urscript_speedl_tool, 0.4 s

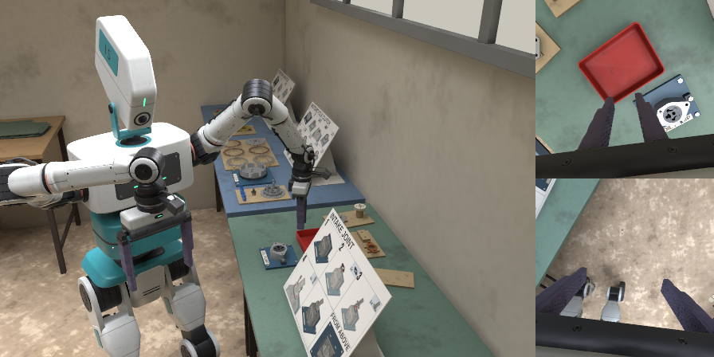R -249 648 921, 0 100 0, -78 0 -63, 128. L 104 863 1509, 0 100 -1, -22 -1 -98, 36. Base. Camera 1756, -1 42 91, 100 2 0

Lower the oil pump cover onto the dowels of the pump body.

speedl(in_tool([0.000, 0.000, 0.000, 0.00, 0.00, 0.00]), a=5) # right
rq_move(0) # right
speedl(in_tool([0.128, -0.223, -0.008, 0.00, -0.01, 0.98]), a=5) # left
rq_move(183) # left
set_base([0.000, 0.000, 0.000])
